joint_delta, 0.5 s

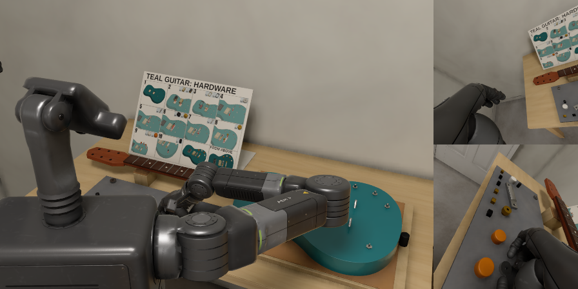R joints 80 57 -89 124 63 -50 21, 411 -124 -5, 0 0 -100, 62 79 0, 18, tips 17 24 106, 17 70 107, 6 44 74, -10 41 66, -21 39 60. L joints 137 51 -67 95 95 -115 46, 389 269 460, 1 -1 -100, -100 0 -1, 96, tips 15 12 123, 21 -106 124, 4 -106 125, -13 -107 122, -28 -104 102. Torso joints 232. Base. Camera -529 -264 817, 86 2 -51, 1 -100 -2

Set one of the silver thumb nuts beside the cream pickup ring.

R499500499500499500500492t501505500i500494501m500500499r500500500l500500500 B500500500
